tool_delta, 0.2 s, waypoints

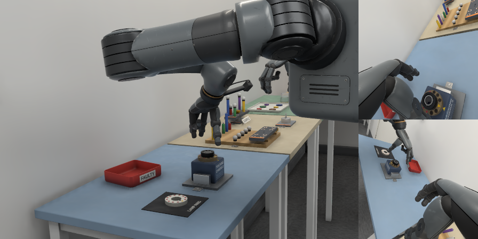R 331 182 1421, -1 100 -1, -98 -1 -18, 61, tips 17 8 124, 27 86 125, 6 86 125, -13 40 66. L 69 285 1192, -1 100 1, 44 1 -90, 96, tips 17 13 122, 29 -106 123, 6 -107 125, -13 -40 67. Base. Camera 420, -1 19 98, 100 4 0

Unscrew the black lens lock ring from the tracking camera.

R500501500499500500497t500500500i500499500m500498500r500500500 L500500506500500501500t500500500r500500500 B500500500
